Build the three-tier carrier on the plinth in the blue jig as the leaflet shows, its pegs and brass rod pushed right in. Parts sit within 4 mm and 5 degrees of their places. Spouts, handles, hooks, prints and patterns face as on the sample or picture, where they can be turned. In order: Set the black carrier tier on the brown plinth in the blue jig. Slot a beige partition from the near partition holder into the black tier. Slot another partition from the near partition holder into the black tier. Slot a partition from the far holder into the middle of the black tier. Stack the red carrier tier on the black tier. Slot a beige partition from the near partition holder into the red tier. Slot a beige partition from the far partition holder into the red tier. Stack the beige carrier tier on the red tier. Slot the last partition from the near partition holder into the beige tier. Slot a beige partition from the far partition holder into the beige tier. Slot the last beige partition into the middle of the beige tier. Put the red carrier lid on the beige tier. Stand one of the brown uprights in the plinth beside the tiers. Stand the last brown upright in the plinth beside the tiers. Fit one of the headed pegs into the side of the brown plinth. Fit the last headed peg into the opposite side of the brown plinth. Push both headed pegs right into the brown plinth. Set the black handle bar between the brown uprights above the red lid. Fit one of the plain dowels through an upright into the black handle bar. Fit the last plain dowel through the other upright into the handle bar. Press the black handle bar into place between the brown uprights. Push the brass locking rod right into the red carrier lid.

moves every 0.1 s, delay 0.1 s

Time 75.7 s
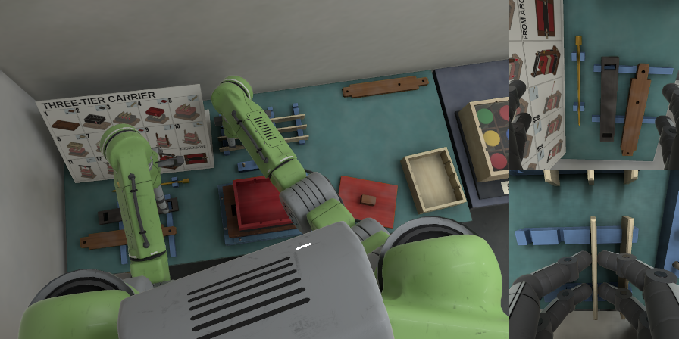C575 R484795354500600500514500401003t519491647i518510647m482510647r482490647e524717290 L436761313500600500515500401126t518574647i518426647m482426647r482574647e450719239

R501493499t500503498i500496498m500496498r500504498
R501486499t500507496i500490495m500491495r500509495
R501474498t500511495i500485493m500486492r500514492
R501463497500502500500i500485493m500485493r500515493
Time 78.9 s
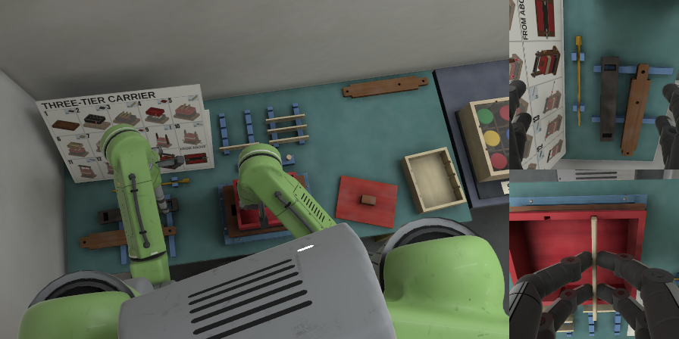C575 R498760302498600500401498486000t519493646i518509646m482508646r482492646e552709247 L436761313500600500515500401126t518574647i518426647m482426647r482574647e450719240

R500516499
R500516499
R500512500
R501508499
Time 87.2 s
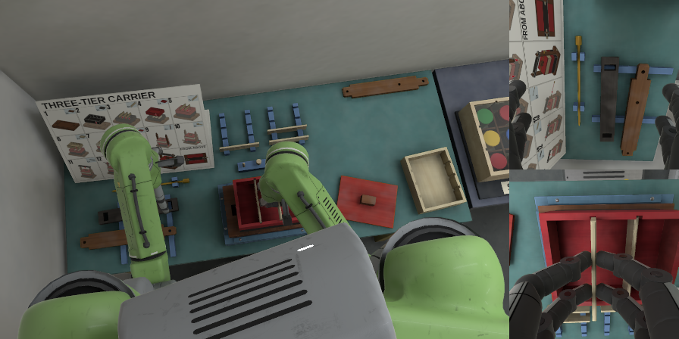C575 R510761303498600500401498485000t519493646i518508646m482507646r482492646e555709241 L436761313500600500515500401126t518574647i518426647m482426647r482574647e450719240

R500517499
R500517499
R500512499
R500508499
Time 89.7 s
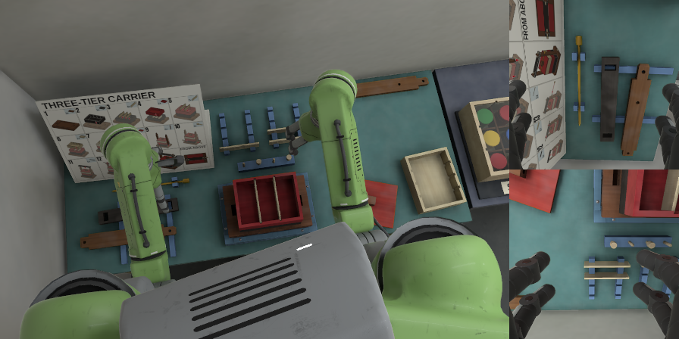C575 R534754337498600499402497483089t519447647i518552647m482552647r482447647e546709263 L436761313500600500515500401126t518574647i518426647m482426647r482574647e450720240

R548512508502499499500t499484499i500518498m500518498r500482498
R550514495502499499500t500485496i500516496m500516496r500485496
R550515486501499498500t500490497m500510497
R548516481t500496498r500496498
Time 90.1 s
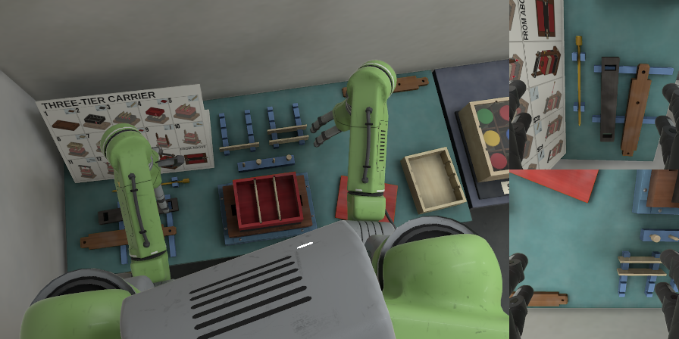C575 R554758342498600500402498481126t518426646i518574646m482574646r482425645e549712267 L436761313500600500515500401126t518574647i518426647m482426647r482574647e450720240

R548516480500499499500t500498499
R548516480500499499500
R548516481500499499500
R547516481500499499500
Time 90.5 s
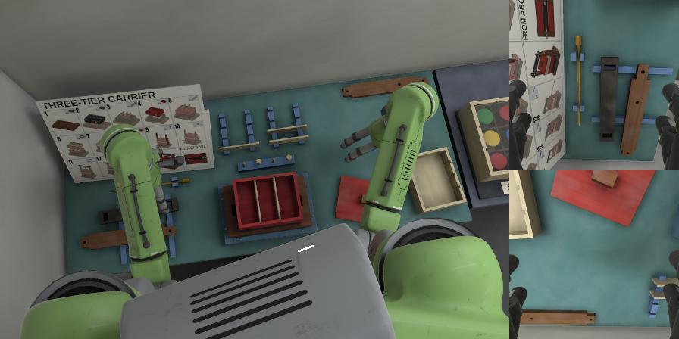C575 R575765334498600500402498480126t518421643i518579643m482580644r482421643e552716262 L436761313500600500515500401126t518574647i518426647m482426647r482574647e450720240

R547515481
R547515480501499498500
R548517481
R546519483500499498500
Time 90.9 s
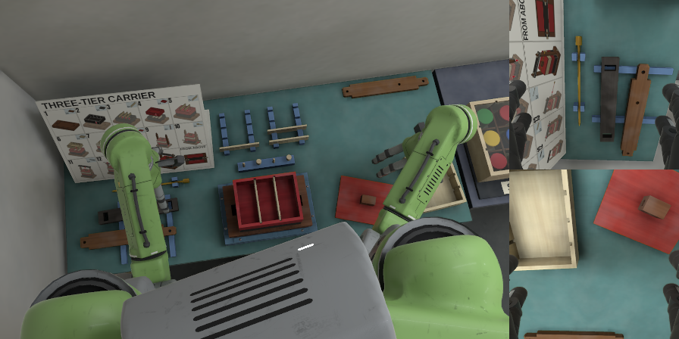C575 R596772326499600500402499478126t518420643i518579643m482580644r482421643e555719262 L436761313500600500515500401126t518574647i518426647m482426647r482574647e450720240

R542522488
R536524493
R524520497
R513514500
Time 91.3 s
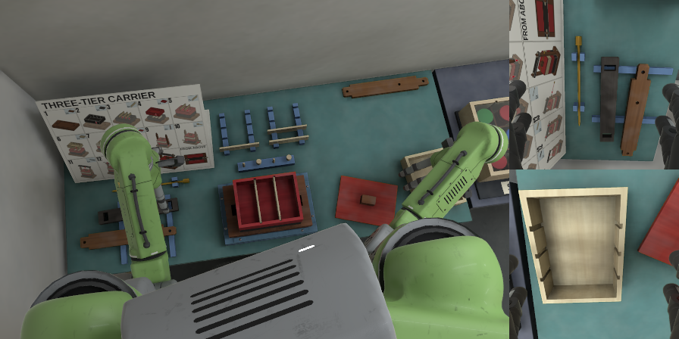C575 R614782321499600500403499477126t518420643i518579643m482580644r482421643e562722265 L436761313500600500515500401126t518574647i518426647m482426647r482574647e450720240

R505507500
hold
hold
hold
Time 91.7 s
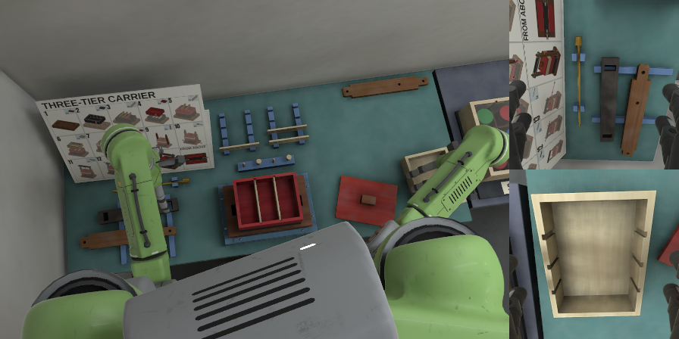C575 R618786321500600500403500477126t518420643i518579643m482580644r482421643e563723266 L436761313500600500515500401126t518574647i518426647m482426647r482574647e450720240

hold
hold
R500504500
R499511499
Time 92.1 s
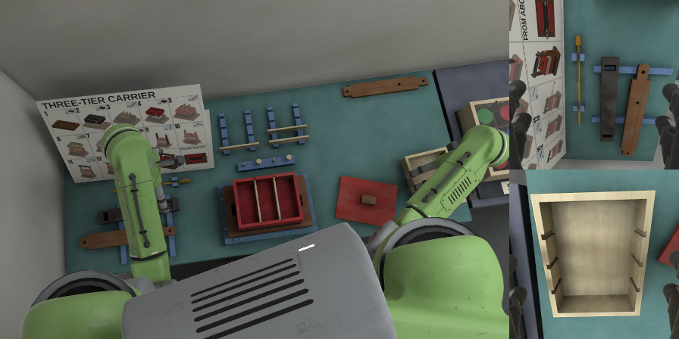C575 R618786321500600500403500477126t518420643i518579643m482580644r482421643e563723266 L436761313500600500515500401126t518574647i518426647m482426647r482574647e450720240

R499519498
R499523499
R499519499
R499511499t500503502i500499501m500496502r500501501
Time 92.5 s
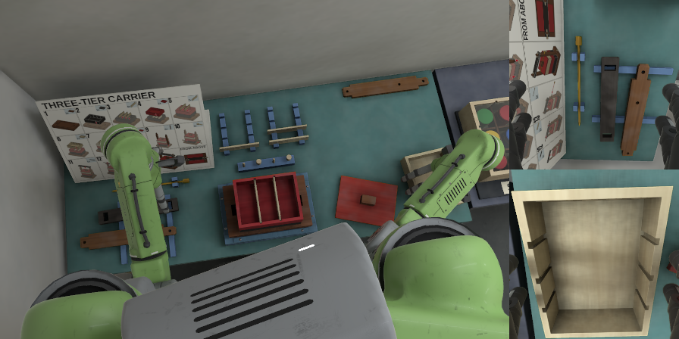C575 R618794321500600500403500477126t518420643i518579643m482580644r482421643e564724266 L436761313500600500515500401126t518574647i518426647m482426647r482574647e450720240

R499505499t500509503i500493503m500490503r500507503
R500502499t500512503i500489503m500487502r500511503
Ri500489502m500490501r500510502
Ri500490501m500495500r500510501
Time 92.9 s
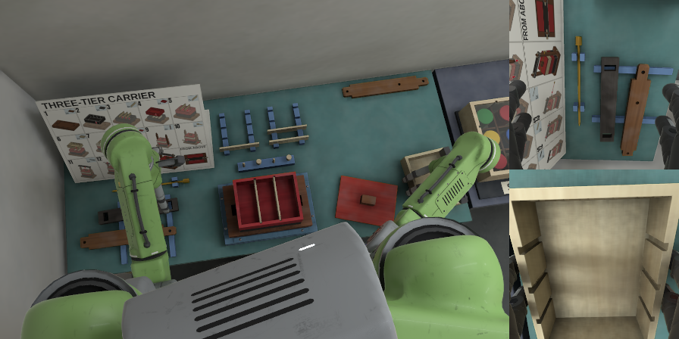C575 R617797321500600500403500477125t518431646i518571646m482568646r482429646e564725266 L436761313500600500515500401126t518574647i518426647m482426647r482574647e450720240

Rm500501500r500506500
Rt500492499i500498501m500497501r500502501
Rt500501502i500484503m500481503r500515503
Rt500514505i500468504m500466503r500532504
Rt500524505i500458501m500457500r500544502
